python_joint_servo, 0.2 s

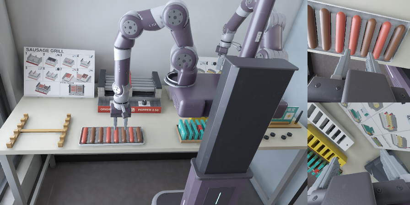R joints 0 35 14 92 0 39 -59, 497 -186 1100, 0 0 -100, 87 -50 0, 94. L joints 77 21 76 83 -23 0 -53, 118 428 905, 0 0 -100, 2 -100 0, 37. Torso joints 883. Base. Camera -752 441 1610, 83 -16 -53, -12 -99 10
right.servo_j([-0.007, 0.611, 0.250, 1.601, -0.002, 0.673, -1.037])
right.gripper.move(0.094)
left.servo_j([1.344, 0.367, 1.331, 1.443, -0.400, -0.002, -0.923])
left.gripper.move(0.037)
torso.move(0.883)
base.move(0.000, 0.000, 0.000)

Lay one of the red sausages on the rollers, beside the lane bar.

right.servo_j([-0.010, 0.595, 0.254, 1.619, -0.003, 0.664, -1.035])
left.servo_j([1.360, 0.379, 1.314, 1.457, -0.408, -0.011, -0.930])
base.move(0.026, -0.015, -0.001)
